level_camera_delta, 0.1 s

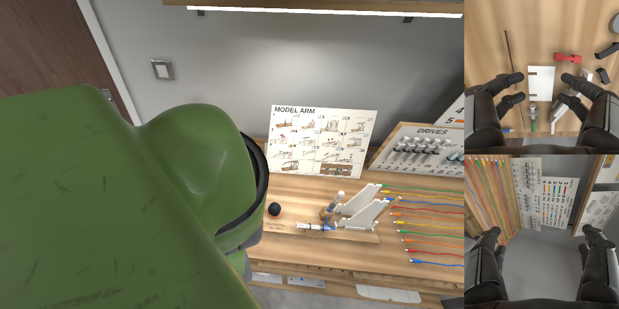R 708 264 -45, 35 34 87, 0 -93 36, 126, tips 18 -74 147, 18 74 147, -18 74 147, -18 -74 147. L -187 718 553, 0 100 0, -17 0 -99, 56, tips 18 37 140, 18 -35 139, -18 -35 138, -18 35 139. Base. Head 67 49. Camera 775, 0 75 66, 100 0 0

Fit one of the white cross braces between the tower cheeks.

R500500500500500500500t500500500i500500500m500500500r500500500 L500500500500500500505t500502499i500496500m500497500r500503500 B500500500
